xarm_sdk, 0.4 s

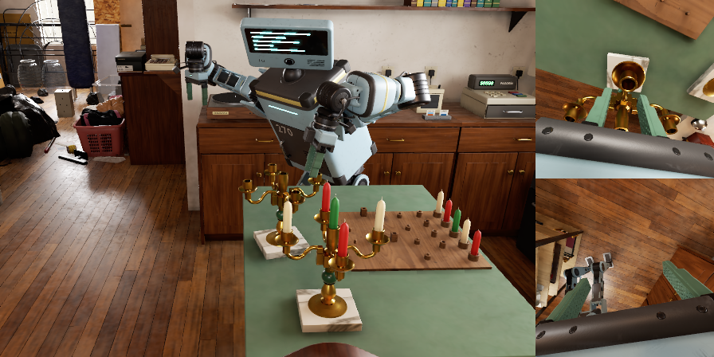R 320 -388 234, 0 0 -100, 0 -100 0, 110. L 489 494 226, 21 -11 -97, 47 88 0, 39. Base. Camera 1362 1376 702, -58 -72 -38, -78 63 1
right.set_servo_cartesian([319.9, -387.8, 233.8, 180.0, 0.0, -0.1])
right.set_gripper_position(850)
left.set_servo_cartesian([488.8, 494.0, 225.6, -179.9, 13.9, 151.9])
left.set_gripper_position(305)
base.move(0.0, 0.0, 0.0)

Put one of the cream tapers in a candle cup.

right.set_servo_cartesian([320.0, -388.1, 233.7, 180.0, 0.0, -0.1])
left.set_servo_cartesian([434.7, 509.0, 228.5, -179.9, 7.0, 157.2])
base.move(-0.1, 0.0, 0.0)
